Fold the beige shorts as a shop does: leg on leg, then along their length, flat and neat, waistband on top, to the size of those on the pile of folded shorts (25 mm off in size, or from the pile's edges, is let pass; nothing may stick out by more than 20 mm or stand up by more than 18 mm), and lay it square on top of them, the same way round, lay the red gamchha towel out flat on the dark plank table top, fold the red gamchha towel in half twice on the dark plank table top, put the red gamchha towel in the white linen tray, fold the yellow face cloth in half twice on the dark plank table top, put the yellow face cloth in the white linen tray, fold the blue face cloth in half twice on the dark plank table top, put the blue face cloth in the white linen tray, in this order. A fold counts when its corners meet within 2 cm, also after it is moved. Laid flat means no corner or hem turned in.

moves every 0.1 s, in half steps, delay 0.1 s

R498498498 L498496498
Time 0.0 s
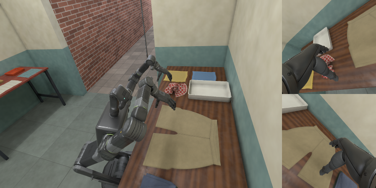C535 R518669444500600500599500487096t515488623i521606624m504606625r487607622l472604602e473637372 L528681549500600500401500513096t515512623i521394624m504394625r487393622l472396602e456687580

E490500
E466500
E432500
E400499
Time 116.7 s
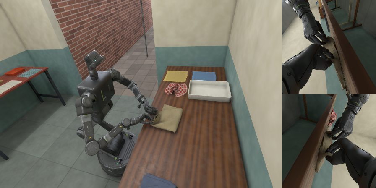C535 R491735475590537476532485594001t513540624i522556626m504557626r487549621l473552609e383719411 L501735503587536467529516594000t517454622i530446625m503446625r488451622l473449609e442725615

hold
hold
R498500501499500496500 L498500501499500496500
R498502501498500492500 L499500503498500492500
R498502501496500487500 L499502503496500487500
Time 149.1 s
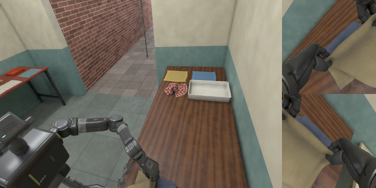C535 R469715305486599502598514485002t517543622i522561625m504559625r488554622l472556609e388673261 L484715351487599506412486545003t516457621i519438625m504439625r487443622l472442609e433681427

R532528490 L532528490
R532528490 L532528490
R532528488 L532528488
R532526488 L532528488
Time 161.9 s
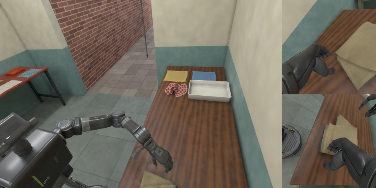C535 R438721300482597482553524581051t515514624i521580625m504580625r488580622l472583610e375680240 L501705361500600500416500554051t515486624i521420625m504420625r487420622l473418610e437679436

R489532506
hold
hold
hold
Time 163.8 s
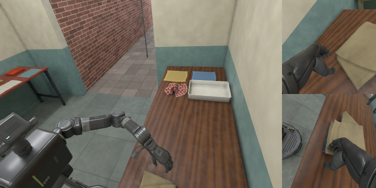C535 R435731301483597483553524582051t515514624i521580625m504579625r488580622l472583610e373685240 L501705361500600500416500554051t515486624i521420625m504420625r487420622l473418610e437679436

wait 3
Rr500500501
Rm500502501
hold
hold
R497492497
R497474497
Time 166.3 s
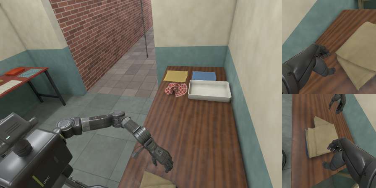C535 R444703297496600497585505553051t515514624i521580625m504580625r488580622l472583610e370675235 L501705361500600500416500554051t515486624i521420625m504420625r487420622l473418610e437679436

R508496498503514495500
hold
hold
hold
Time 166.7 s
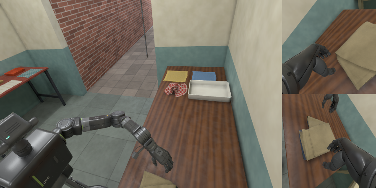C535 R446703296499600499589501545051t515514624i521580625m504580625r488580622l472583610e369675235 L501705361500600500416500554051t515486624i521420625m504420625r487420622l473418610e437679436

hold
hold
hold
R496500501
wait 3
R509498501501508502500 L498498494501498502500
R524498503501516504500 L498498488501496504500
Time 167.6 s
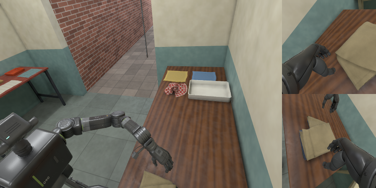C535 R446703296499600499589501545051t515514624i521580625m504580625r488580622l472583610e369675235 L501705361500600500416500554051t515486624i521420625m504420625r487420622l473418610e437679436

R541500504502526506500 L500498479502494508500
R550502505501532508500 L500500475503492510500
R554502506501536510500 L501502470504490511500
R552504506501536510500 L500504473503490510500
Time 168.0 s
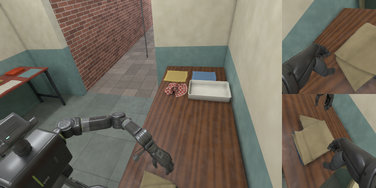C535 R453704297494600501595505531051t515514624i521580625m504580625r488580622l472583610e375675239 L501705357495600501414495551051t515486624i521420625m504420625r487420622l473418610e438678431

R552506506501534508500 L500504475503492510500
R550508505501530508500 L499506477501492508500
R547508504501528508500 L501508479501492508500
R546512504500526506500 L501510479502494508500
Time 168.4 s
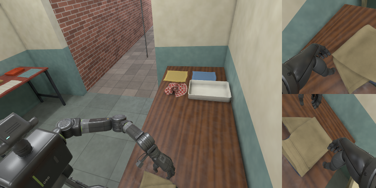C535 R463705298488599504599512509051t515514624i521580625m504580625r488580622l472583610e384673247 L501706352488599503412489546051t515486624i521420625m504420625r487420622l473418610e440677423

R543512503499524504500 L502510480502494508500
R540514502499522504500 L501512483502494506500
R539516502501520504500 L501512485502494506500
R537518503501518504500 L502514487501496504500
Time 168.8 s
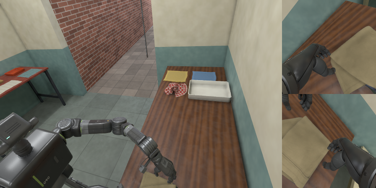C535 R472708299484599506598516492051t515514624i521580625m504580625r488580622l472583610e391673255 L502709348483598503411483542051t515486624i521420625m504420625r487420622l473418610e441676417

R536518501501516504500 L504516486501496504500
R535518499499512504500 L505518488
R534520500501510502500e522496535 L505518490501498502500
R530524501500508500500 L504520492501498502500
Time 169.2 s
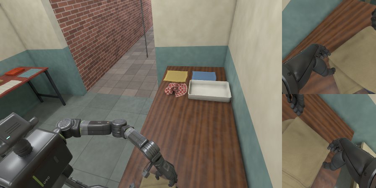C535 R480712299482598509596520482051t515514624i521580625m504580625r488580622l472583610e396673262 L503713346480598504410480539051t515486624i521420625m504420625r487420622l473418610e441677413

R527526500 L505522496
R525530500 L503526495
R525540498500500500500 L505538496
R523550499 L505550496
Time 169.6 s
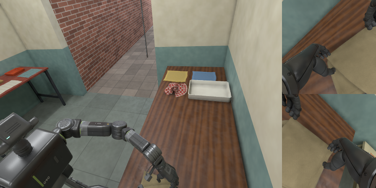C535 R486718299482598510595520478051t515514624i521580625m504580625r488580622l472583610e399674268 L504717344479598504410479538051t515486624i521420625m504420625r487420622l473418610e441678411

R516548499 L504550499
R510538499 L502538499
R504520499 L500520500
hold
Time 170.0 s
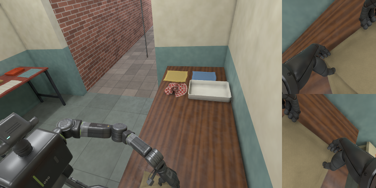C535 R490727299481598510595521478051t515514624i521580625m504580625r488580622l472583610e400677273 L505727344479598504410479538051t515486624i521420625m504420625r487420622l473418610e440683409

L496498499
hold
hold
hold
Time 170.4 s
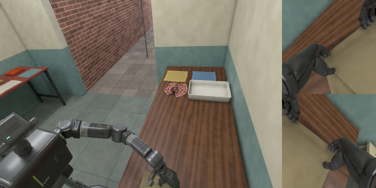C535 R490728299481598510595520478051t515514624i521580625m504580625r488580622l472583610e401678273 L505728344479598504410479538051t515486624i521420625m504420625r487420622l473418610e440683409

R496502499 L498502501
R496504499 L496504499
R496506499 L496508499
R496504501 L496508499
R496506501 L496508501
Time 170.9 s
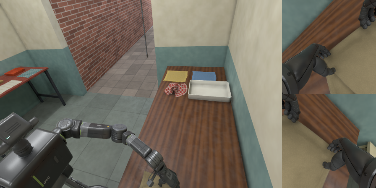C535 R490729299481598510595520478051t515514624i521580625m504580625r488580622l472583610e400678273 L505729344479598504410479538051t515486624i521420625m504420625r487420622l473418610e440684409

R496506501 L496506501
R496506499 L496506501
R496504501 L496508501
R496504499 L496506501
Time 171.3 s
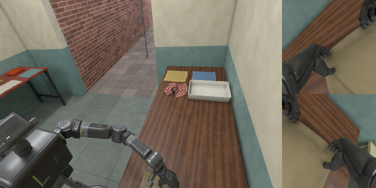C535 R490730299482598510596520478051t515514624i521580625m504580625r488580622l472583610e400679273 L505730344479598504410480538051t515486624i521420625m504420625r487420622l473418610e439685410

R496506499m500500501 L496506501
R496506499
Rr500501499 L496506501
R496506499i500500501
L496508501
hold
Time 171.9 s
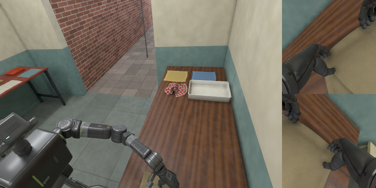C535 R490730299482598510596519478051t515514624i521580626m504580625r488580621l472583610e400679273 L505731344480598503410480538050t515486624i521420625m504420625r487420622l473418610e439685410

R496508499r500501501
Lm501500501
hold
Ri501500499
Rm501501501
hold
R494500502 L494500502
R495486504m500501501 L494488500m500499500
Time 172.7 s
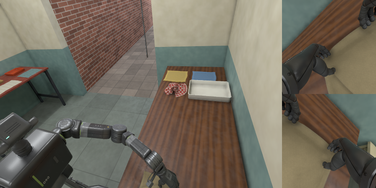C535 R490730299483598509596519478051t515514624i522580625m504579625r488580622l472583610e400679273 L505731344480598503410481538050t515486624i521420625m504421625r487420622l473418610e439685410

R497472505 L495474497
R498460507i499500500 L494460494
R500462513500498500500r500499500 L492460488500504500500m499499500
R503476516500492500500m500500499 L493472483500508500500m499500500
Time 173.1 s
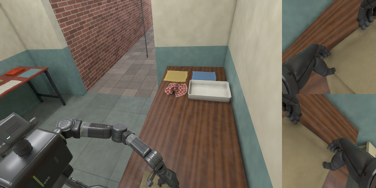C535 R490726300481598510595520478051t515514624i521580625m504580626r488581622l472583610e400677273 L504726343479598504410479538051t515486624i521420625m504420625r487420622l473418610e440683410

R506488519500486500500 L493486477501514502500
R511494522501478502500 L493492473501520502500
R512496524501474502500 L495494470501526502500
R512496525501472502500 L494494468500528500500
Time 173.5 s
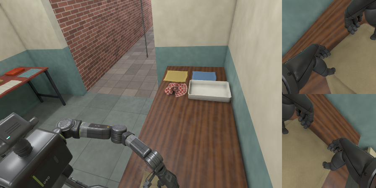C535 R492723304480598508597521489051t515514624i521580625m504580625r488580622l472583610e402676277 L503724339479598506415478547051t515486624i521420625m504420625r487420622l473418610e440681406

R510496524500474500500 L493494473500526500500
R507496523500478500500 L492494475500522500500
R505502515500486500500e510488530 L494502483500514500500
R502514512500492500500e507492523 L494514487500508500500
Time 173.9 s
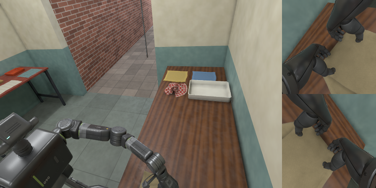C535 R494723308478597504597522505051t515514624i521580625m504580625r488580622l472583610e405674284 L502723333480597510424478561051t515486624i521420625m504420625r487420622l473418610e440680400

R499524504e503500516 L496526493
R499532503e502506512 L497532497
R496526501e502504508 L497526499
R496514499
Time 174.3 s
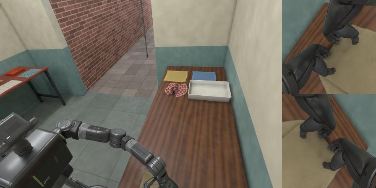C535 R495728309478597504597522507051t515514624i521580625m504580625r488580622l472583610e405673287 L502728332480597510425478563051t515486624i521420625m504420625r487420622l473418610e439681398

hold
Rm499499500 Lm501500500
hold
Ri501500501
hold
R496500499 Li500501500
R496502499 L496502501
R496504499 L496504501
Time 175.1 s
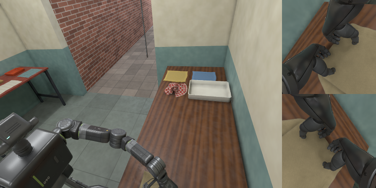C535 R495729309478597504597522507051t515514624i521579626m504579625r488580622l472583610e405673287 L502729332480597510425478563050t515486624i521420625m504420625r487420622l473418610e439682398

Ri500501500m500500501 L496506501m499500500
R496504499
Rm501501501 L496504501
R494506500 L496504501m500499501
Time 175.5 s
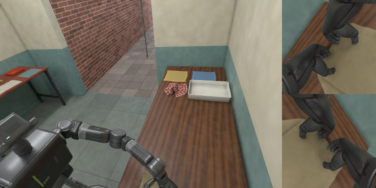C535 R495730309478598504597521507051t515514624i521580626m504579625r488580622l472583610e405674287 L502730332480598510425478563050t515486624i521421625m504421625r487420622l473418610e439683398

L496506501
hold
Rm500501500 L497506503i500499500
R496506499i499500499r500501500 L497506503
hold
L496508501r501500500
